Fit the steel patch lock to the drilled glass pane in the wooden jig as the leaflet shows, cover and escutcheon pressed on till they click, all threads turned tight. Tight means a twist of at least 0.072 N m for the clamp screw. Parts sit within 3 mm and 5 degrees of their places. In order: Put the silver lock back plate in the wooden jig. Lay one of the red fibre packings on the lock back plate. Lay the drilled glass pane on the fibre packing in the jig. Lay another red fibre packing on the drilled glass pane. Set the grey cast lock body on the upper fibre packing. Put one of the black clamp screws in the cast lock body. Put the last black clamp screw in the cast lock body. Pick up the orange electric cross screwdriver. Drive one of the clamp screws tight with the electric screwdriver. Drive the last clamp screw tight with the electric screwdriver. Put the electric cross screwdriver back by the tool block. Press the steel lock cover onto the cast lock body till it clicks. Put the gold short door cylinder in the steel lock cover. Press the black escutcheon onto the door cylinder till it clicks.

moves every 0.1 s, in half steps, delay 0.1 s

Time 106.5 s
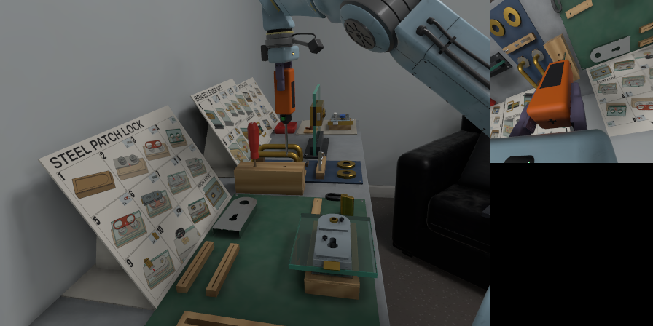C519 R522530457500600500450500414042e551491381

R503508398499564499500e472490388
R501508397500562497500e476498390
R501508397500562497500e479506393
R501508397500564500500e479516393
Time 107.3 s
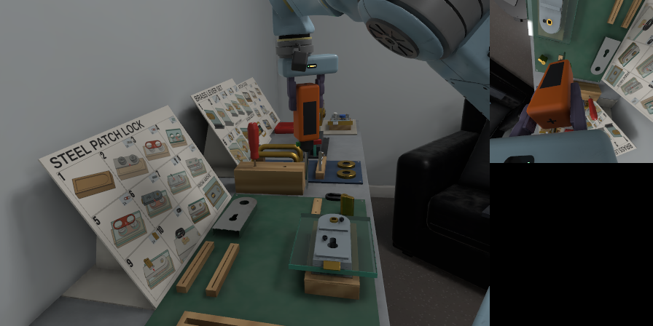C519 R523533412500600501400500491042e541493333

R503510398499564499500e488554406
R502510409499556499500
R500508431500542500500
R502504455500530500500
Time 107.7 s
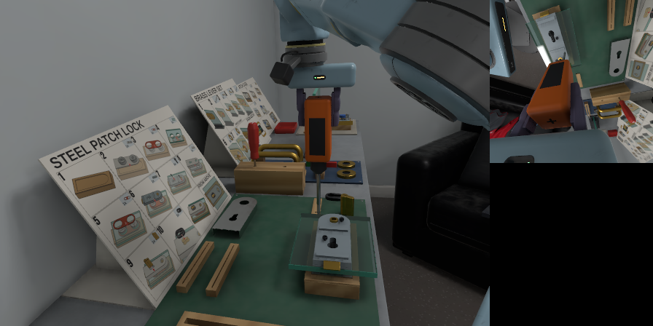C519 R524535391500600501407500536042e539503312

R502502472499518499500
R499502484499510499500
R500500492
R502500496500502500500
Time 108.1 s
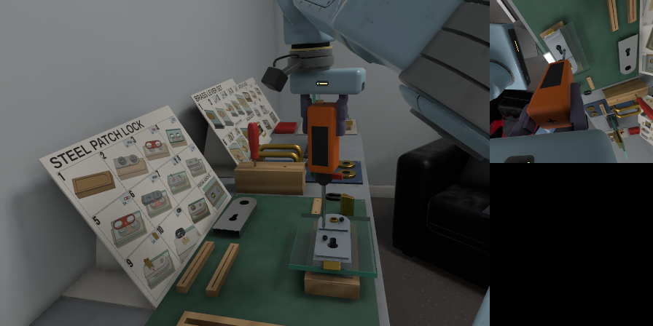C519 R524536383500600501414499551042e540507306

R501498499500502500500
hold
hold
hold
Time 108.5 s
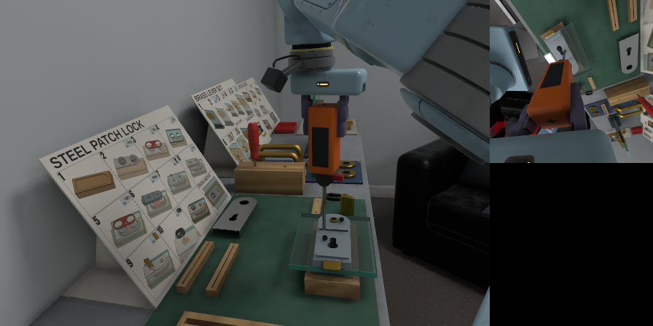C519 R524536383500600501415499552042e540507305

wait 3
R500502500
R501510501
R503514503
R503512503
R503510500
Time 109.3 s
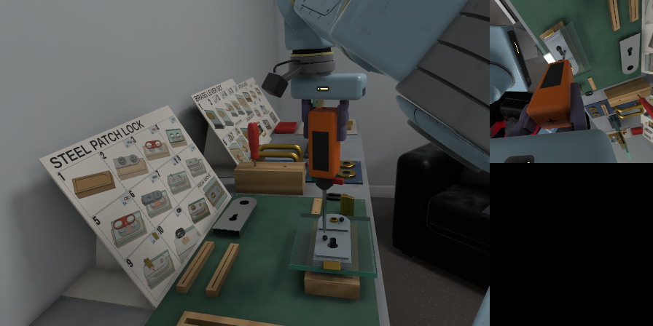C519 R524538383500600501414499552042e539509305

R501508499
R500508500
R500510500
R500512500
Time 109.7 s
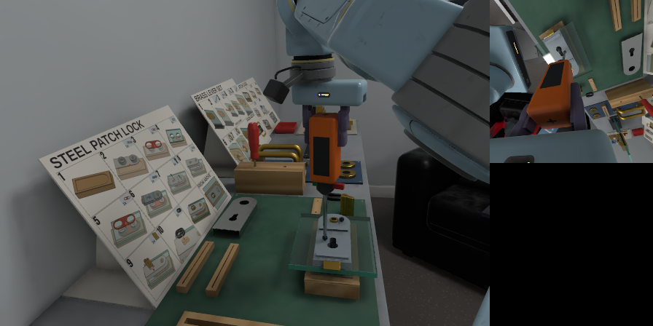C519 R524540383500600501415499552042e538510305

R500510500
hold
hold
R500508500
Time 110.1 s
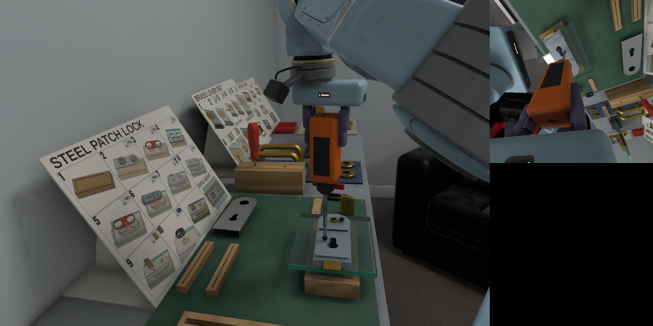C519 R524540383500600501415499552042e538510305

hold
hold
R500508500
hold
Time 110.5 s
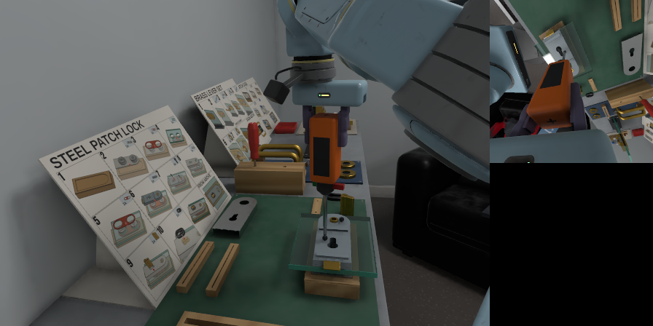C519 R524540383500600501415499552042e538510305

R500510500
hold
hold
hold
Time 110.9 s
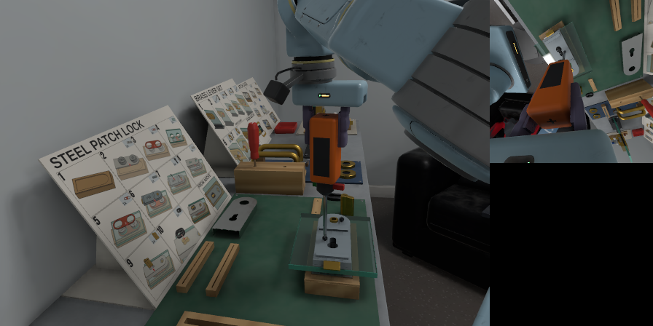C519 R524540383500600501415499552042e538510305

hold
hold
hold
hold
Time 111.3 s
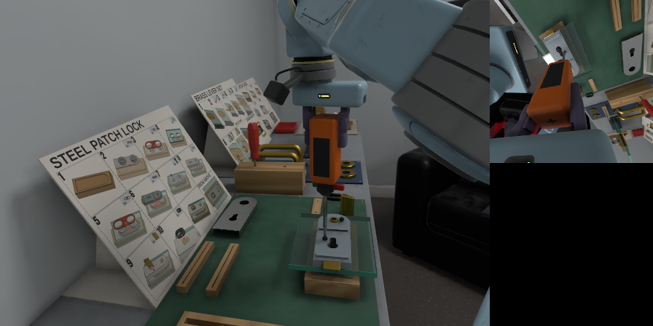C519 R524541383500600501414499552042e538510305

hold
R500508500
R499510501
hold
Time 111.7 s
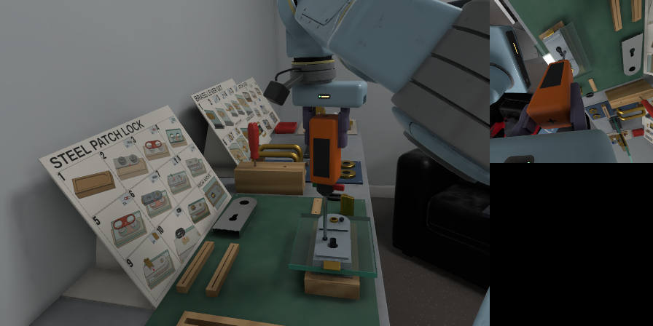C519 R524541383500600501414499552042e538510305

hold
R500508500
hold
R500508500
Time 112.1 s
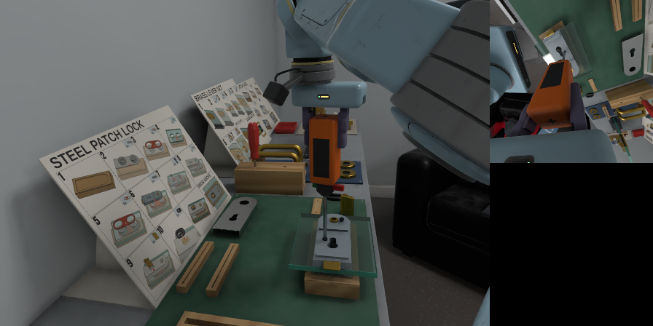C519 R524541383500600501414500552042e538510305

hold
R500510500
hold
hold
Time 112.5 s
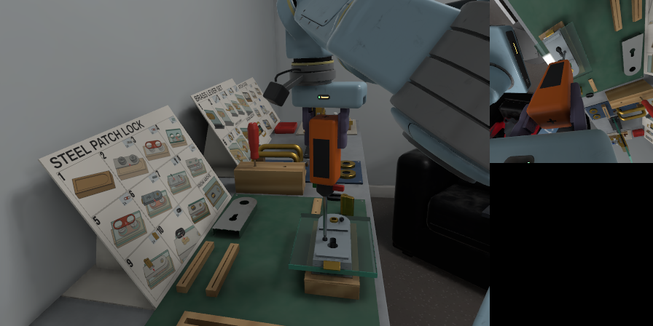C519 R524541383500600501414499552042e538510305

hold
hold
hold
hold
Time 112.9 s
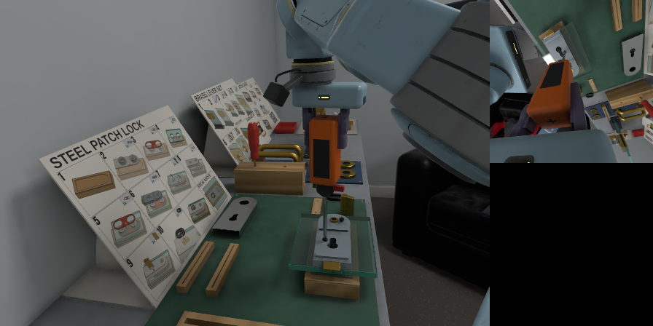C519 R524541383500600501414499552042e538511305

hold
R500508500
hold
R500510500
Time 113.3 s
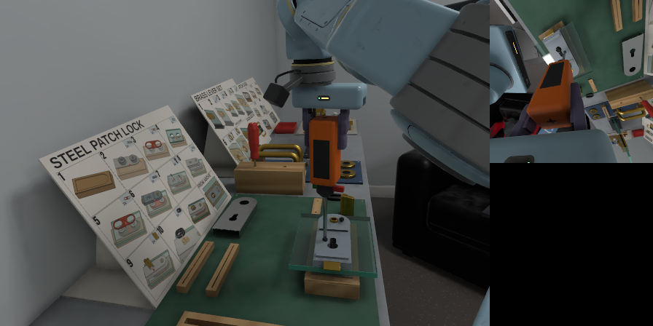C519 R524541383500600501414499552042e538511305

hold
hold
R500508500
hold
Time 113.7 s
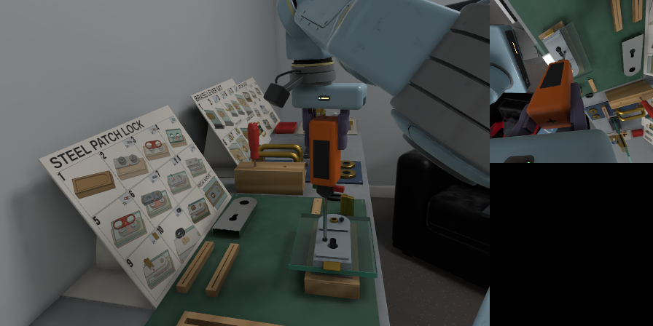C519 R524541383500600501414499551042e538511305

hold
R500510500
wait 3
R500508500500504500500
R500506500500500500500
R499502499500494500500
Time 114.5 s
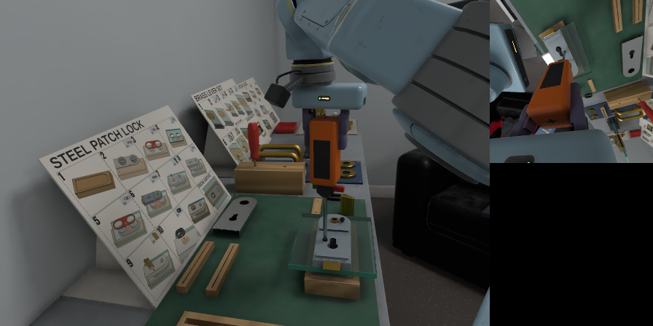C519 R524541383500600501413499549042e538510305

R499496499500490500500
R504486504500490500500
R512476513500494500500
R527476533500496500500
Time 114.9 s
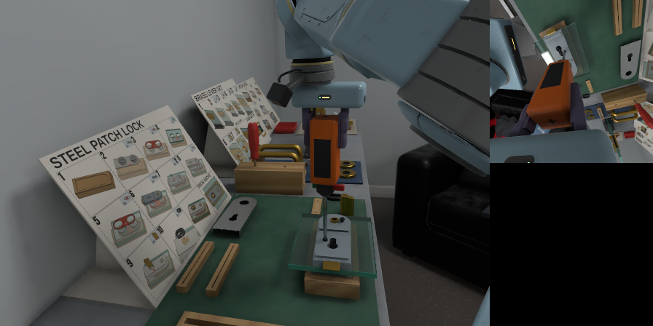C519 R524540383500600501410500544042e539508305

R539484546
R543490550
R537494545e492486539
R527500533e491496529
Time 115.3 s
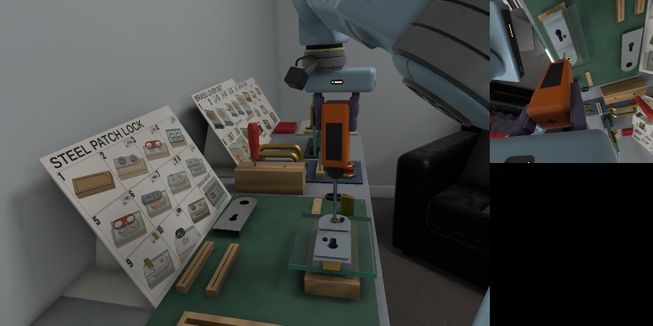C519 R532537392500600501410499543042e540502312

R515502519
R507500507
hold
hold
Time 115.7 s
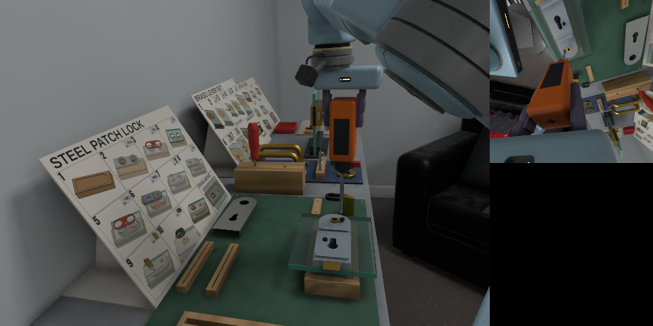C519 R536537397500600501410500543042e539501317

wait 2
R500502500
R503506500
R503508500
R501508499
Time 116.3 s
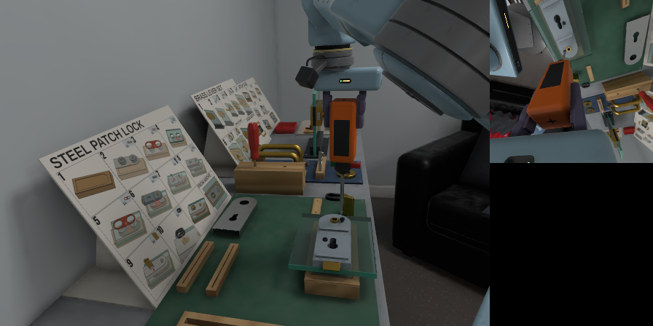C519 R536538397500600501410500543042e539502317

R500510500
R500510500
R500510500
R500510500
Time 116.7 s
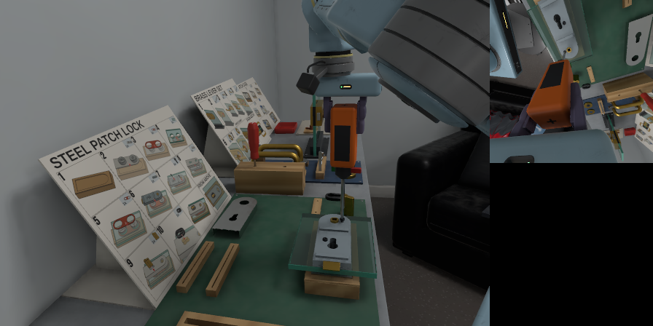C519 R536540397500600501410500543042e538503317

hold
hold
hold
hold
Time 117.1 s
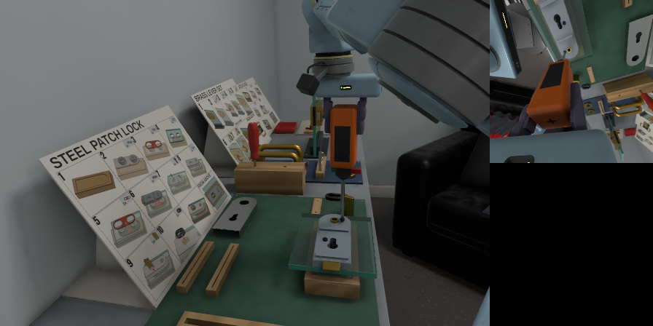C519 R536540397500600501410500543042e538503317

hold
hold
R500510500
hold
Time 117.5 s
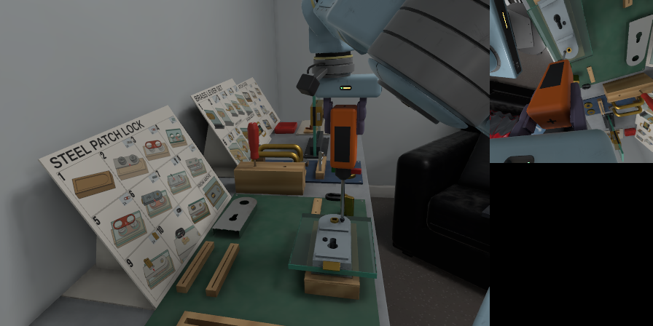C519 R536540397500600501410500543042e538503317

R500508500
hold
hold
R500508500
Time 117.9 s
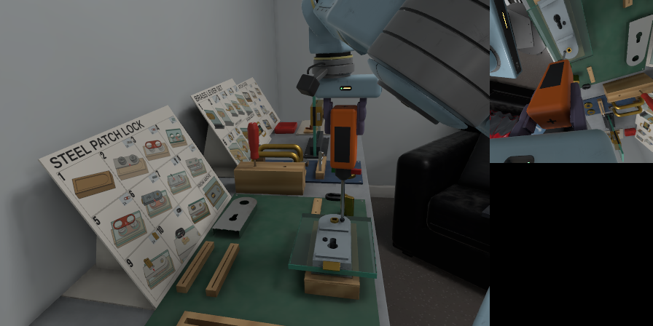C519 R536541397500600501410500543042e538503317

hold
R500510500
hold
R500508500
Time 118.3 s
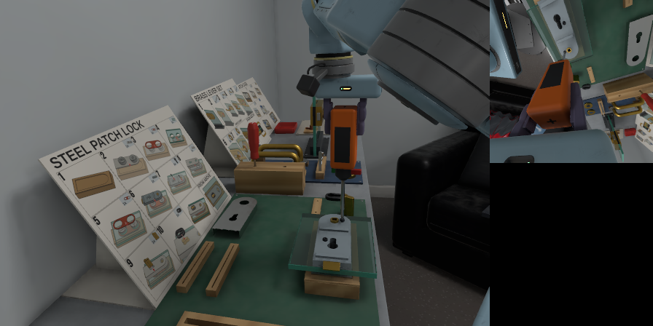C519 R536541397500600501410500543042e538503317

hold
hold
R500508500
hold
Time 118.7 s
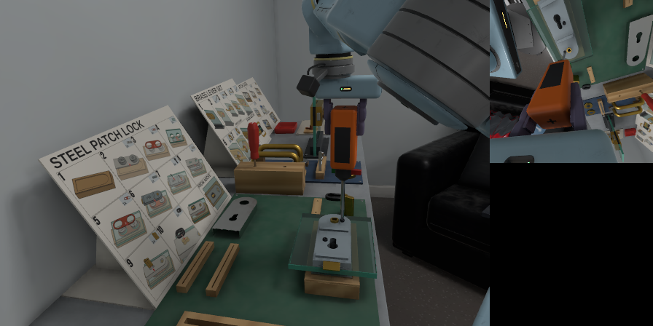C519 R536541397500600501410500543042e538503317

R500510500
hold
hold
R500508500
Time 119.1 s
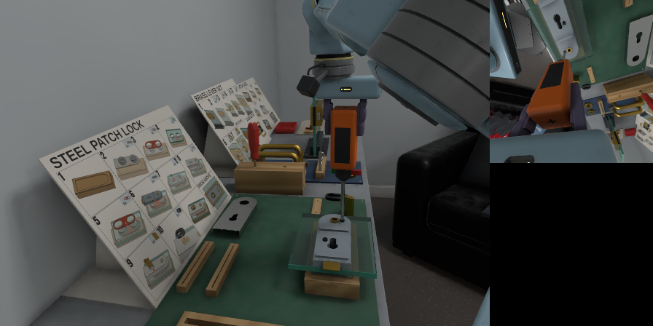C519 R536541397500600501410500543042e538503317

hold
hold
R500508500
hold
